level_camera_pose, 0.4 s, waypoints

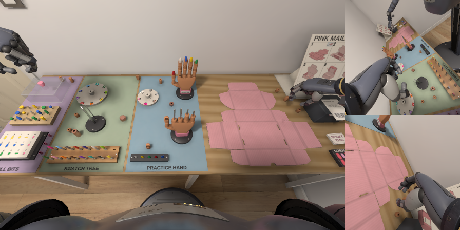R 543 480 398, 10 99 8, -58 -1 81, 25, tips 14 27 124, 24 67 125, 6 67 125, -10 40 66, -22 39 60. L -410 267 318, 0 100 0, -100 0 -9, 14, tips 17 -26 106, 17 -68 108, 7 -44 74, -10 -40 66, -21 -39 60. Base. Head 0 56. Camera 590, 0 83 56, 100 0 0
R636620350510599508442499581025t500500500i500500500m500500500r500500500l500500500 L398567330500600500400500491014t500500500i500500500m500500500r500500500l500500500 B500500500 E500500

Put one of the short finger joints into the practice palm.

R655628354511599511429500571025 L397567330500600500400500491015
